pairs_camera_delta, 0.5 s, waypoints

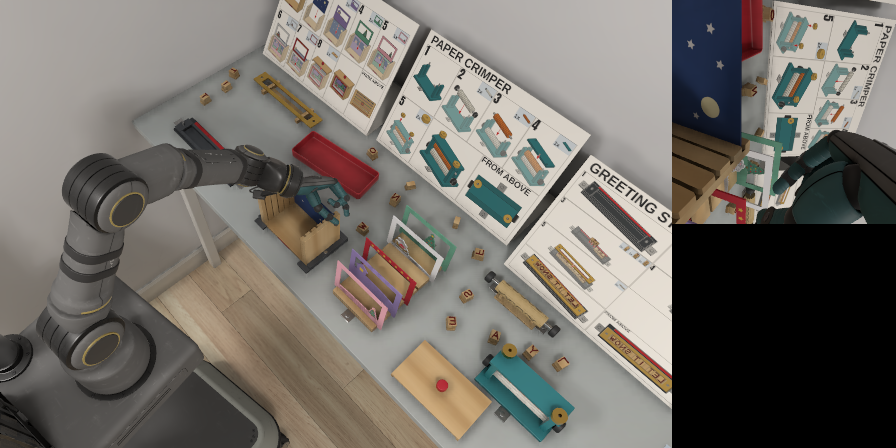R 8 -16 1105, 54 81 22, 73 -58 36, 8, tips 13 24 105, 13 54 105, 5 37 62. Base. Camera 1079, 1 -53 -85

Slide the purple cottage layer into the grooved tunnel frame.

position x=+72 y=+93 z=-40 rotation rx=-3.8 ry=-2.1 rz=+2.0 grip=-1 thumb thumb_x=+0 thumb_y=+0 thumb_z=+0 index index_x=+0 index_y=+0 index_z=+0 middle middle_x=+0 middle_y=+0 middle_z=+0 | base forward=+0 left=+0 turn_left=+0.0
